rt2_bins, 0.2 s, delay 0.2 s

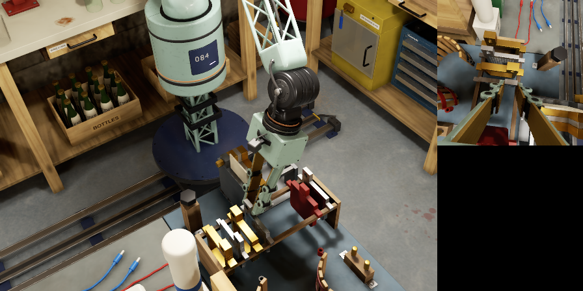R 910 -287 171, 0 -34 -94, -100 0 0, 29. Base. Camera 1597 -715 1227, -62 31 -72, 52 85 -8

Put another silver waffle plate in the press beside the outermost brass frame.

0 128 128 169 128 128 128 230 128 128 128
